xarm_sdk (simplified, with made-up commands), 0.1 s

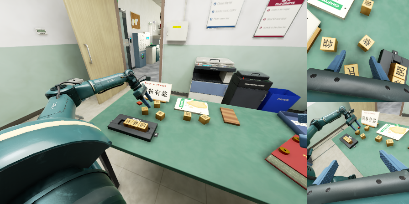R 399 -82 293, 14 87 -47, 97 -21 -11, 110. L 500 425 91, 29 -51 -81, -86 -51 1, 62. Base. Camera 98 58 442, 65 55 -53, 65 -76 0
right.set_servo_cartesian([399.2, -82.2, 292.6, -166.2, -61.4, 65.4])
right.set_gripper_position(850)
left.set_servo_cartesian([499.7, 425.4, 90.9, 179.4, -36.1, -59.0])
left.set_gripper_position(479)
base.move(0.0, 0.0, 0.0)

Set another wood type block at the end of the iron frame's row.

right.set_servo_cartesian([399.1, -82.3, 292.6, -166.1, -61.4, 65.4])
left.set_servo_cartesian([551.8, 435.3, 88.8, 179.8, -35.5, -55.3])
base.move(-0.1, 0.0, 0.0)
